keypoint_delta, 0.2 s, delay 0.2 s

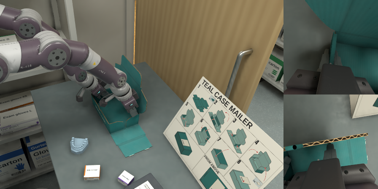R -4 766 787, 31 94 16, 47 0 -88, 0. L -127 822 959, 53 78 32, 47 4 -88, 14. Base. Camera 846, 3 64 76, 100 -4 0

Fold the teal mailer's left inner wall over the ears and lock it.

R499492496499501498499501498 L498507500499496513507495497 B500500500
